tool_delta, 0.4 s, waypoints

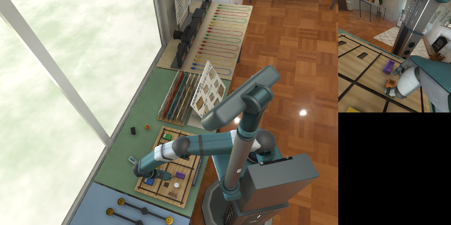R -179 1360 472, 10 94 32, 91 4 -41, 25, tips 15 19 124, 15 75 125, 7 43 69. Base. Camera 2203, -10 82 57, 99 12 0

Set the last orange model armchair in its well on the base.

R543458493512516552501t500499500i500500500m499500505 B500500500
